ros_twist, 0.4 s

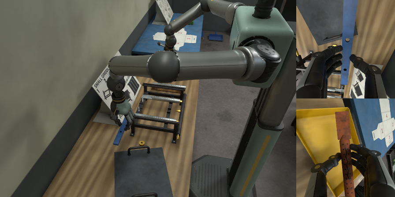R 507 -595 112, 16 -60 -79, -26 -79 55, 19, tips 0 -18 144, 23 18 146, 0 19 147, -23 17 146. L 578 270 179, -7 0 -100, 100 -1 -7, 17, tips 0 19 143, 23 -16 146, 0 -16 146, -23 -15 146. Base. Camera 286 985 933, 18 -76 -62, -97 -23 -1

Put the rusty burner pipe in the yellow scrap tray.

right_twist: {linear: {x: 0.001, y: -0.068, z: -0.023}, angular: {x: -0.07, y: 0.00, z: -0.04}}
right_gripper: {position: 0.005}
right_thumb: {thumb_x: 0.000, thumb_y: 0.000, thumb_z: 0.000}
right_index: {index_x: 0.000, index_y: 0.000, index_z: 0.000}
right_middle: {middle_x: 0.000, middle_y: 0.000, middle_z: 0.000}
right_ring: {ring_x: 0.000, ring_y: 0.000, ring_z: 0.000}
left_twist: {linear: {x: 0.000, y: -0.001, z: 0.000}, angular: {x: 0.00, y: 0.00, z: 0.00}}
left_gripper: {position: 0.003}
left_thumb: {thumb_x: 0.000, thumb_y: 0.001, thumb_z: 0.003}
left_index: {index_x: 0.000, index_y: 0.001, index_z: -0.003}
left_middle: {middle_x: 0.000, middle_y: 0.000, middle_z: 0.000}
left_ring: {ring_x: 0.000, ring_y: 0.001, ring_z: -0.003}
cmd_vel: {linear: {x: 0.000, y: 0.000}, angular: {z: 0.000}}
